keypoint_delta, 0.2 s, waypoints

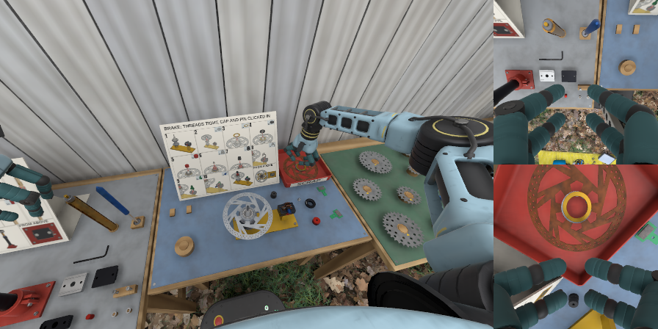R 211 531 476, -5 100 -3, 75 2 -66, 16, tips 18 -16 109, 19 16 109, -19 16 109, -19 -16 109. L -409 295 157, 0 100 0, 98 0 21, 24, tips 19 20 131, 19 -20 131, -19 -20 131, -19 20 131. Base. Camera 1393, 0 76 66, 100 0 0

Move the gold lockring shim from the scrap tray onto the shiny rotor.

R517517520513500501509499510t500500499i500500500m500500500r500500500 L500500500504500501495500499t500500500i500500500m500500500r500500500 B500500500
